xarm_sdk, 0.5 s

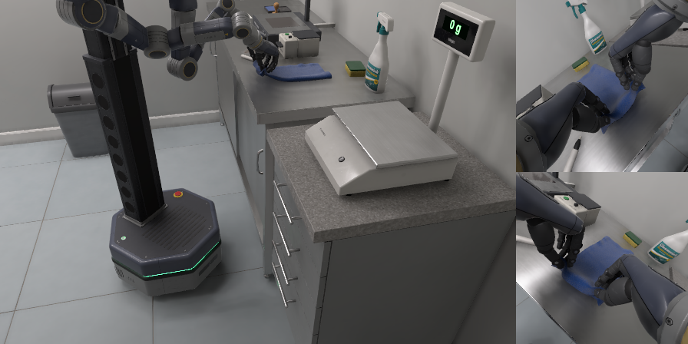R 339 347 962, -17 16 -97, 48 88 7, 2, tips 14 35 125, 20 52 126, 3 52 126, -12 47 122, -27 49 109. L 268 407 961, 20 -16 -97, -91 -40 -12, 2, tips 15 -36 126, 21 -52 126, 4 -52 126, -12 -47 121, -27 -48 109. Camera 1133 -931 1558, -44 68 -59, 84 54 -1
right.set_servo_cartesian([339.5, 347.0, 961.6, 176.1, -13.0, 152.3])
right.set_gripper_position(14)
right.move_thumb(14.3, 35.4, 125.0)
right.move_index(20.0, 51.5, 125.9)
right.move_middle(3.0, 52.4, 125.7)
right.move_ring(-12.5, 47.1, 121.9)
right.move_little(-27.2, 48.8, 109.0)
left.set_servo_cartesian([267.8, 406.7, 960.8, -172.8, -12.9, -67.6])
left.set_gripper_position(14)
left.move_thumb(15.2, -35.6, 125.6)
left.move_index(21.4, -52.0, 126.1)
left.move_middle(3.8, -52.4, 126.4)
left.move_ring(-12.4, -46.8, 121.5)
left.move_little(-27.2, -48.4, 109.2)

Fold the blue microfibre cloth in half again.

right.set_servo_cartesian([330.8, 338.7, 1038.3, 168.5, -13.0, 152.4])
right.set_gripper_position(0)
right.move_thumb(17.2, 60.5, 115.3)
right.move_index(19.5, 37.4, 119.9)
right.move_middle(4.0, 45.1, 122.3)
right.move_ring(-12.4, 46.7, 121.7)
right.move_little(-27.1, 48.8, 109.0)
left.set_servo_cartesian([259.1, 399.3, 1038.5, -164.0, -12.9, -67.4])
left.set_gripper_position(0)
left.move_thumb(17.2, -62.7, 114.8)
left.move_index(19.9, -38.8, 120.8)
left.move_middle(4.6, -43.9, 122.0)
left.move_ring(-12.3, -47.0, 121.1)
left.move_little(-27.1, -48.4, 109.2)
